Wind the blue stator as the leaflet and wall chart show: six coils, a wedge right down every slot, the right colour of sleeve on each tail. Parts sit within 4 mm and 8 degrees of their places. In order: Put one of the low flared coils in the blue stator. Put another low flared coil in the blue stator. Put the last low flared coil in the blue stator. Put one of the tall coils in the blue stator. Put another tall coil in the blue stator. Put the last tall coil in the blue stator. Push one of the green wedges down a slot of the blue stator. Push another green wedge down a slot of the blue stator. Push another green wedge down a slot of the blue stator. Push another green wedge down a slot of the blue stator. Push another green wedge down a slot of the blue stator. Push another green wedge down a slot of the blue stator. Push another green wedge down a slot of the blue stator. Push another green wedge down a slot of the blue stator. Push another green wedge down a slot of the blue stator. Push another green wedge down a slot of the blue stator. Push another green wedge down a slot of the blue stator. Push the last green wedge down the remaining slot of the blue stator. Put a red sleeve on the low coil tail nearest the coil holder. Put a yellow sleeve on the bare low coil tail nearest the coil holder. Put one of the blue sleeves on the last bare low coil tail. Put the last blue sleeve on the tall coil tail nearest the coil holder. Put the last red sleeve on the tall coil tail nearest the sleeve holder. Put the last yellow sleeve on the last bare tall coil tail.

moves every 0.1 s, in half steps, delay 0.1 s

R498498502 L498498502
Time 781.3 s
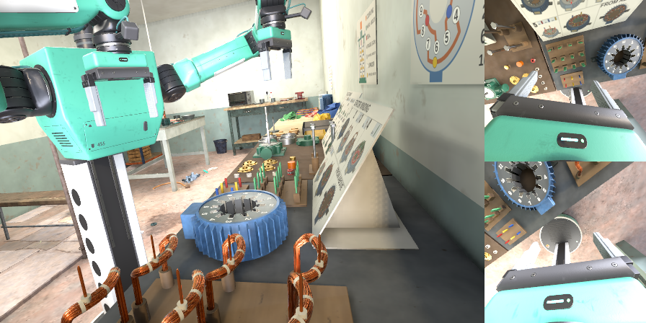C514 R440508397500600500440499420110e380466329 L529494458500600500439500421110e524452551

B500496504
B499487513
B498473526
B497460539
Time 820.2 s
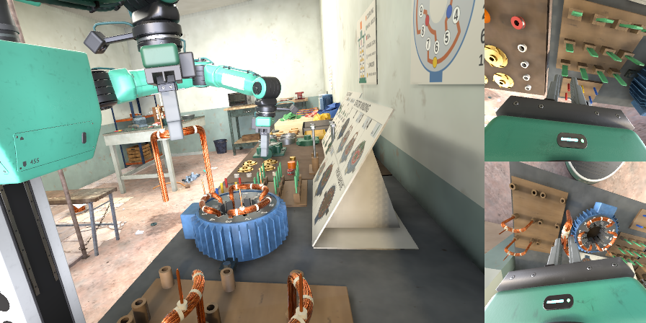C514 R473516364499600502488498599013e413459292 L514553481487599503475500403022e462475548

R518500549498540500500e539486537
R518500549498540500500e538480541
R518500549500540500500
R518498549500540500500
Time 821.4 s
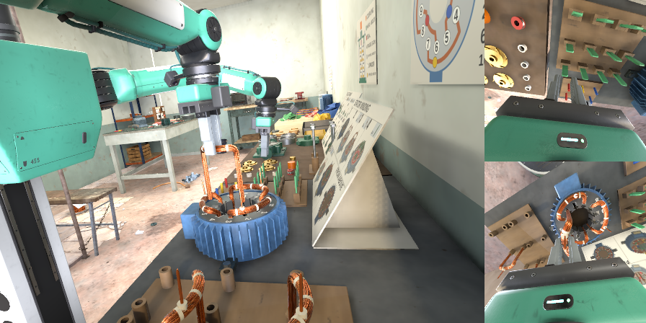C514 R482529386499600500548501588013e430459310 L515553481487599503475500403022e462475548

R496512499
hold
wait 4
R497498497
hold
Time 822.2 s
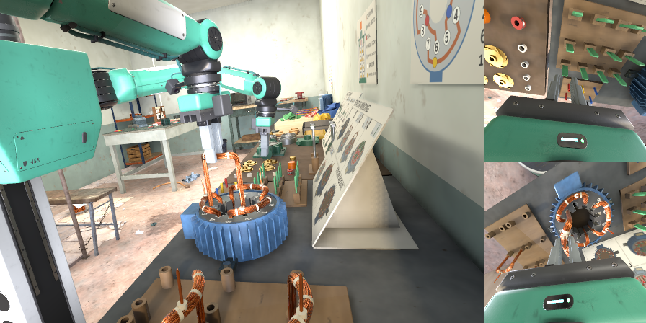C514 R482532386499600500548500588013e431461310 L514553481487599503475500403022e462475548

hold
hold
R498504500500502498500
R500512500500504498500
R498520498
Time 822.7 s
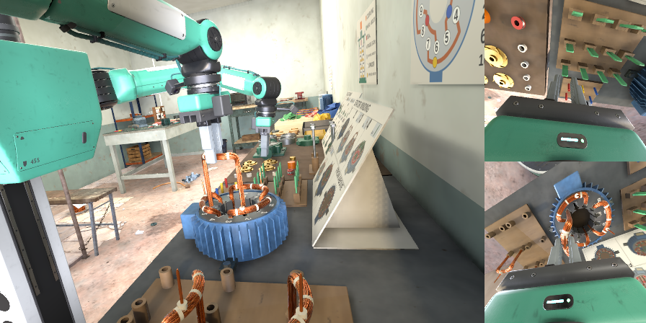C514 R482533386500600500548500588013e431461310 L514553481487599503475500403022e462475548

R498524498
R498538500
R498552500
R496566499e511530506
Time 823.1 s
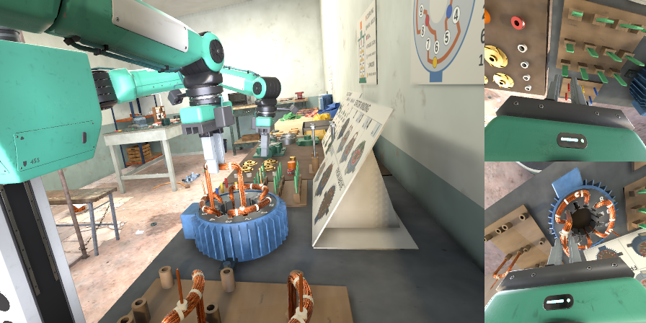C514 R483540386500600500549500587013e432466310 L514553481487599503475500403022e462475548

R496570499
R498552500
R498532500
hold
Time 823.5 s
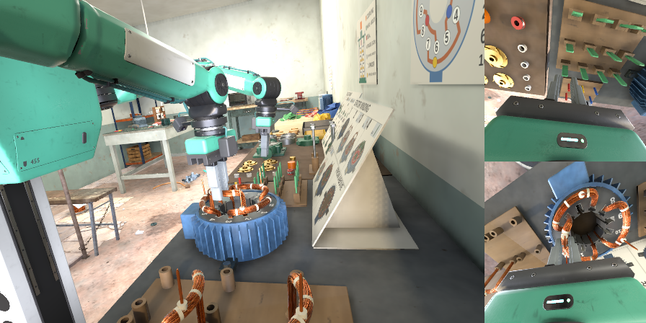C514 R483552386500600500549500587013e434470311 L515553481487599503475500403022e462475548

R496502499
hold
hold
R498502500500500500519
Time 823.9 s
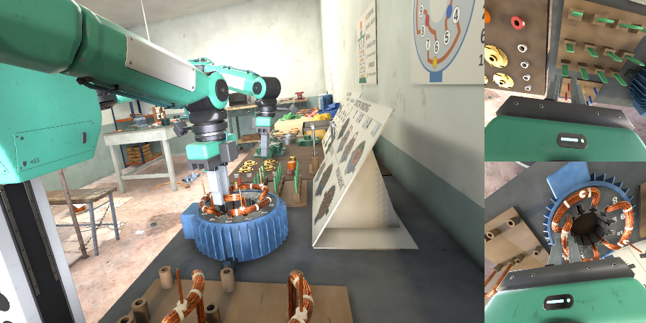C514 R483554386500600500549500587013e434471311 L514553481487599503475500403022e462475548

hold
hold
hold
R497492497
R497484497
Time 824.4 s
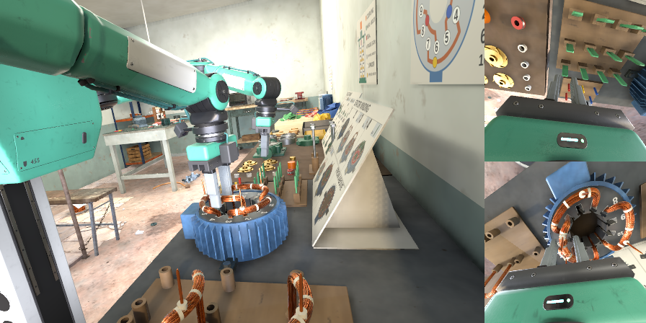C514 R483554386500600500549500587032e434471311 L514553481487599503475500403022e462475548

R498462500500502500500
R498432500500506500500
R496428481500516500500
R495454448500528500500
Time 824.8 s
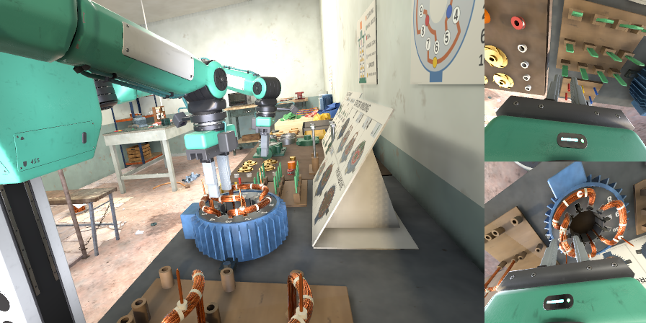C514 R483547386500600500551500586032e433467310 L515553481487599503475500403022e462475548

R495480421500536502500
R497490411500540502500
R497492411498540502500e460492458
R495492411498540502500
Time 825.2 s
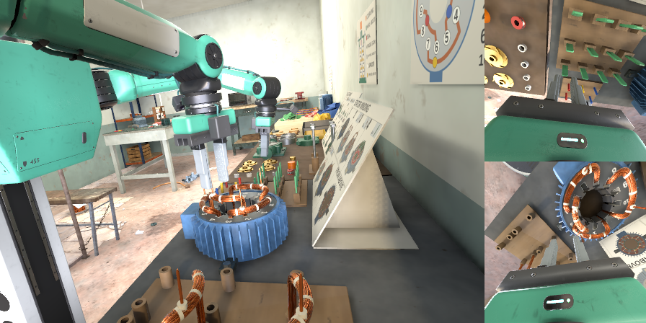C514 R482540372500600500570500572032e425465301 L514553481487599503475500403022e462475548

R495492411498540502500
R495494411499540504500
R495494411499540504500
R497492411500540502500
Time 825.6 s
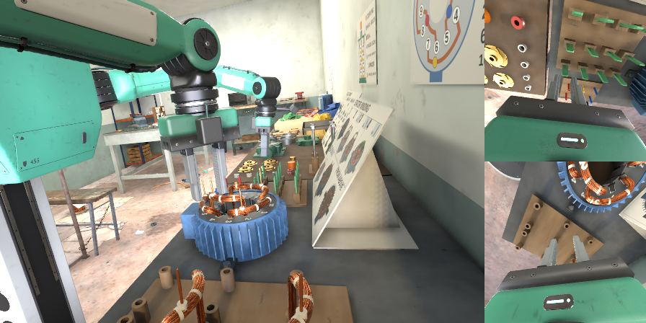C514 R482539351497600499589503545032e413464291 L514553481487599503475500403022e462475548

R497492413498540502500
R495492413498540502500e464498476
R495492413500538502500e466498478
R497490411500540502500
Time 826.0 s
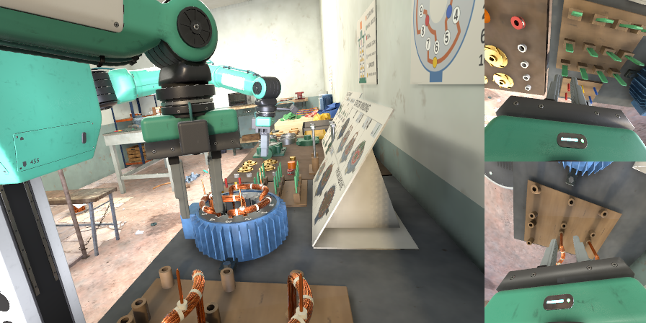C514 R481538335496600499598504521032e406464286 L514553481487599503475500403022e462475548

R496498417500540502500
R495508427500540502500
R495528450500536502500
R495552476500528502500
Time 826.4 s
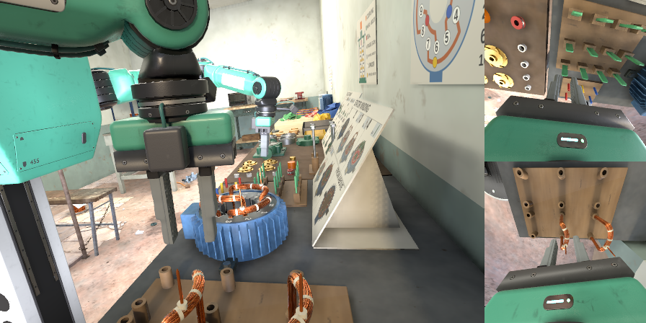C514 R481538318494600501599506492032e399465281 L514553481487599503475500403022e462475548

R493564496500518502500
R495556503
R495540503
R496524501498500498500
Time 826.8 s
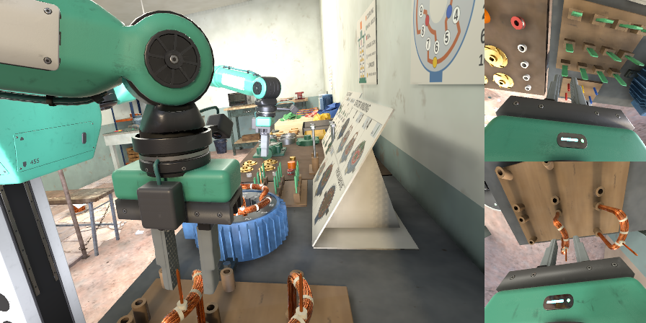C514 R480550315493600502597507477032e399470281 L515553481487599503475500403022e462475548

R496512499
R498504500
hold
hold
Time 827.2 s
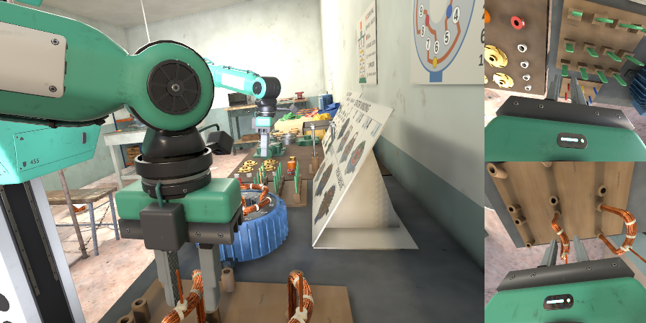C514 R480553315494600501597506477032e400472280 L514553481487599503475500403022e462475548

R498498502
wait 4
R500498502
hold
hold
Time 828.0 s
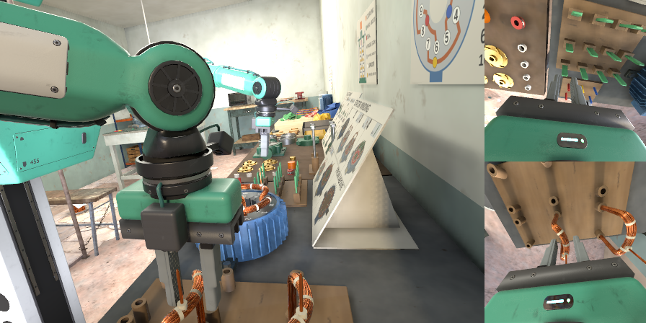C514 R480553315494600501597506477032e400472281 L514553481487599503475500403022e462475548

hold
R498498502500500500468
hold
hold
hold
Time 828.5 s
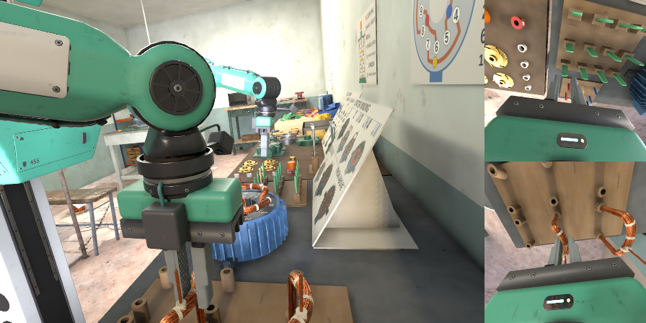C514 R480553315494600501597506477013e400472281 L514553481487599503475500403022e462475548

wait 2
R498496500
R500490500e509490506
R502466500
R504428501
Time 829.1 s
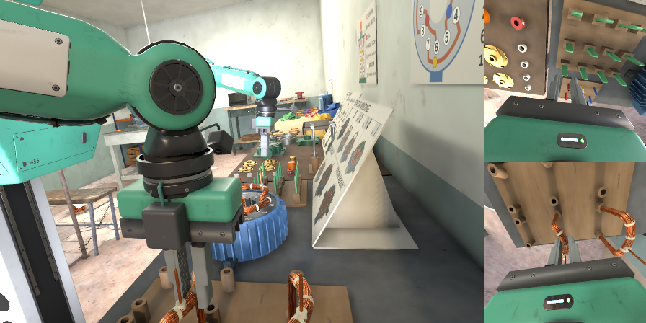C514 R480553315494600501597506478013e400471281 L514553481487599503475500403022e462475548

R504414511500494500500
R501426531500478500500
R500448547500466500500
R500464555500462498500
